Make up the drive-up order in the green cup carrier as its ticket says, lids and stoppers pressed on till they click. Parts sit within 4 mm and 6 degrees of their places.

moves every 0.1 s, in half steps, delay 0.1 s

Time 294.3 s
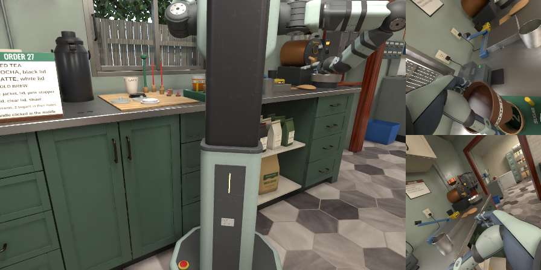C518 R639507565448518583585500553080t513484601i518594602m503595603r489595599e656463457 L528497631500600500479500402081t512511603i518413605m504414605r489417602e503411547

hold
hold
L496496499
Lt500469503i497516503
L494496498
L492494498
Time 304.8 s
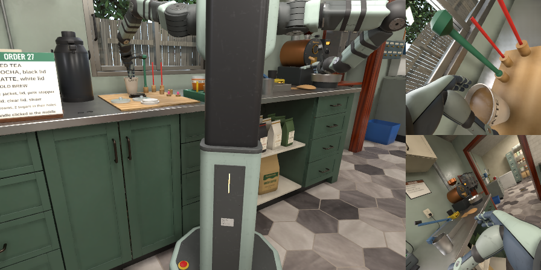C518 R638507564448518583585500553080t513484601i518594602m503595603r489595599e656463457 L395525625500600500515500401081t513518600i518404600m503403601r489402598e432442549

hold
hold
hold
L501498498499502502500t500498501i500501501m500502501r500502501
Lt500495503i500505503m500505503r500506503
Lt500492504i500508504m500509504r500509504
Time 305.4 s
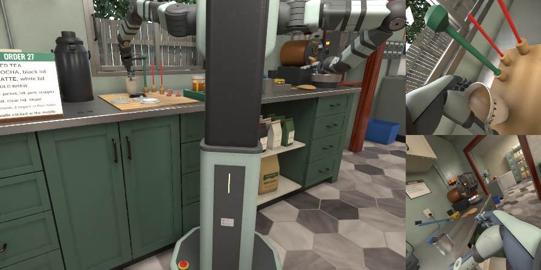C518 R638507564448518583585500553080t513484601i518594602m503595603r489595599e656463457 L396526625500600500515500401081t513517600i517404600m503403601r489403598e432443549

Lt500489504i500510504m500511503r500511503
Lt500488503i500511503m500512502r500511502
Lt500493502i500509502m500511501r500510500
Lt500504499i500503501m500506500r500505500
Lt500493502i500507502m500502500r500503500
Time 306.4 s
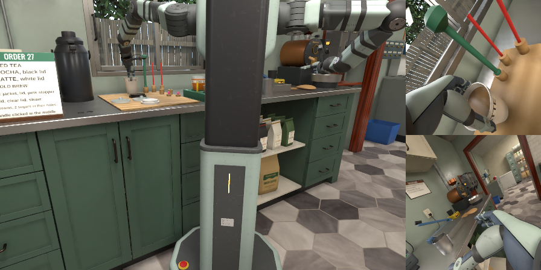C518 R638507564448518583585500553080t513484601i518594602m503595603r489595599e656463457 L395526625499600500514500401076t513505604i518418605m503416605r489419602e432443549

hold
Li499518501
hold
L499492496
L499476496
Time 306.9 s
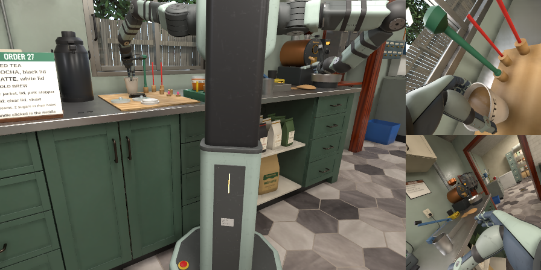C518 R638507564448518583585500553080t513484601i518594602m503595603r489595599e656463457 L396526625499600500514500401076t513507604i518419605m503417605r490420602e432443550

L509460492500502500500
L524452483500508500500
L543452470500516500500
L560454458500522500500
L567462454500526500500
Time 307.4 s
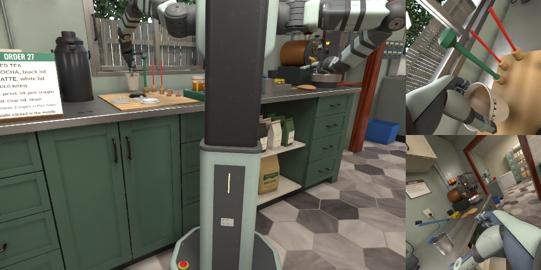C518 R638507564448518583585500553080t513484601i518594602m503595603r489595599e656463457 L400518622500600500509500400076t513507604i518419605m503417605r490420602e434433547

L570466453500528500500
L571472456500528500500
L573474456500528500500
L575476457498528499500
L575476457499528497500
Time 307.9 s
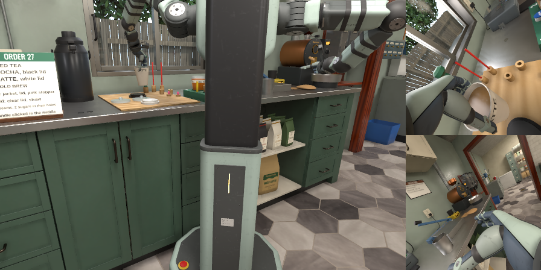C518 R638507564448518583585500553080t513484601i518594602m503595603r489595599e656463457 L418510610499600500484500401076t513507604i518419605m503417605r490420602e439418540

L577478457501528498500
L578480460500528500500t499466502r500505500
L579480464500528500500
L578480466500528500500
L578482466500528500500
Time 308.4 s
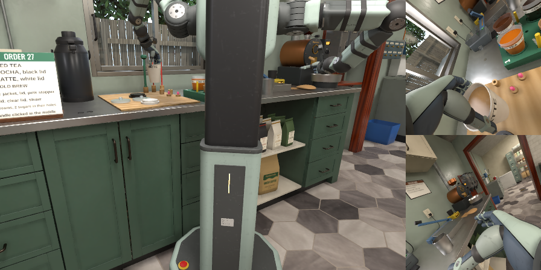C518 R638507564448518583585500553080t513484601i518594602m503595603r489595599e656463457 L438505600500600500460500408076t513507604i518419605m503417605r489420602e447408536

L580484467498528499500
L581484469498528499500
L583484470500530500500
L583486472500530500500
L582486474501528498500
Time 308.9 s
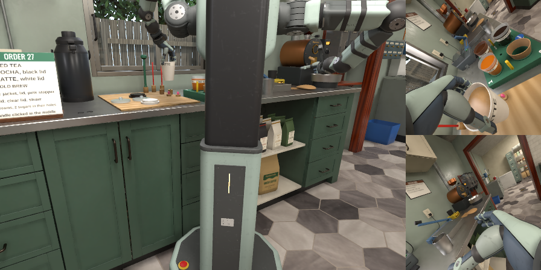C518 R638507564448518583585500553080t513484601i518594602m503595603r489595599e656463457 L459502593499600500438499422076t513507604i518419605m503417605r489420602e456402533

L583488476501528498500
L583488478500530500500
L584490481500530500500
L583492483500528500500
L585494485500528500500
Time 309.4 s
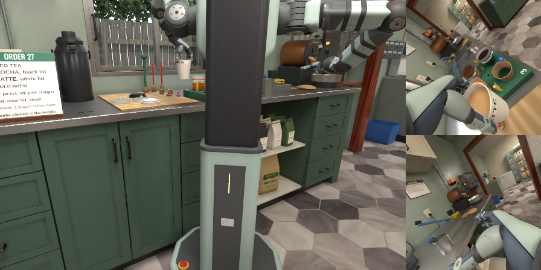C518 R638507564448518583585500553080t513484601i518594602m503595603r489595599e656463457 L481499587499600500420500441076t513507604i518419605m503417605r489420602e466398533

L585496485500528500500
L586498488499528497500
L585500490499528497500
L578506492500526500500
L570512493502524501500
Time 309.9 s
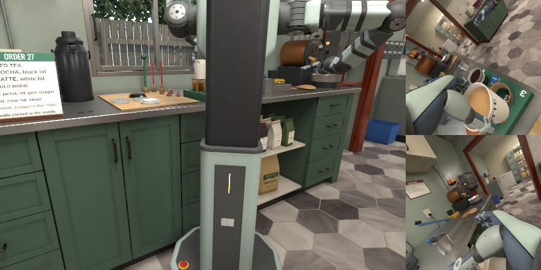C518 R639507564448518583585500553080t513484601i518594602m503595603r489595599e656463457 L504499584500600499407500463076t513507604i518419605m503417605r489420602e476398535

L554516496501518498500
L533520496501510498500
L511516497501504498500
L501506498500502500500
hold
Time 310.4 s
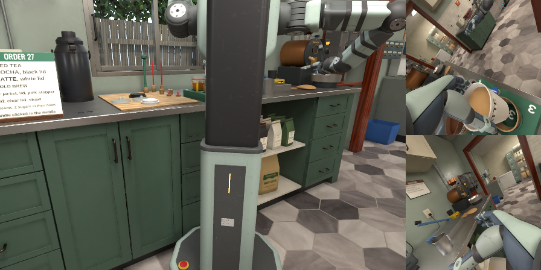C518 R639507564448518583585500553080t513484601i518594602m503595603r489595599e656463457 L516504583500600499403500476076t513507604i518419605m503417605r489420602e483401541

hold
Lt498466502r501506500
hold
L497498497
L494498498
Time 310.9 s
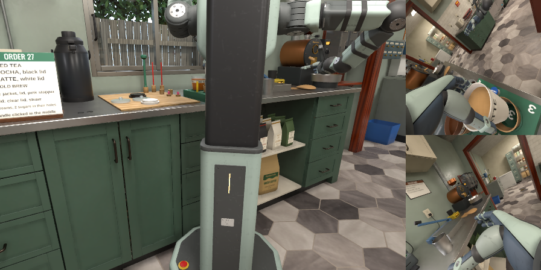C518 R639507564448518583585500553080t513484601i518594602m503595603r489595599e656463457 L516504583500600499403499476077t512507604i518419605m503417605r489420602e483402541

hold
hold
hold
Lt501466502
hold
hold
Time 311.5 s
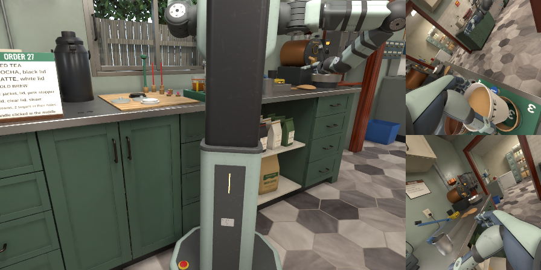C518 R639507564448518583585500553080t513484601i518594602m503595603r489595599e656463457 L516504583500600499403499476077t512507604i518419605m503417605r489420602e483402541

L494510498504500499500
L490524499506500500500
L490536499
L494542500502500501500
L496548499
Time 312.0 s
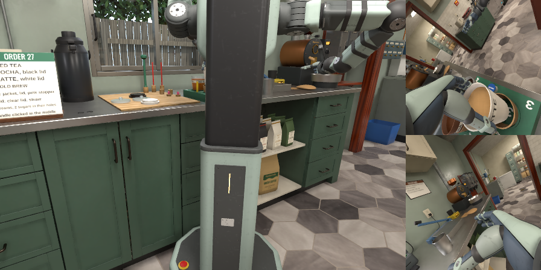C518 R639507564448518583585500553080t513484601i518594602m503595603r489595599e656463457 L515510584500600502403500476077t512507604i518419605m503417605r489420602e483404544

L499550497
L499552497
L497548497
L497540497
L499528497
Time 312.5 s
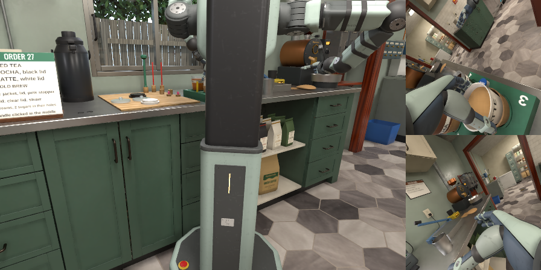C518 R639507564448518583585500553080t513484601i518594602m503595603r489595599e656463457 L515524583499600502403500476077t512507604i518419605m503417605r489420602e483413553

L499520497
L498514499
hold
L497502497
hold
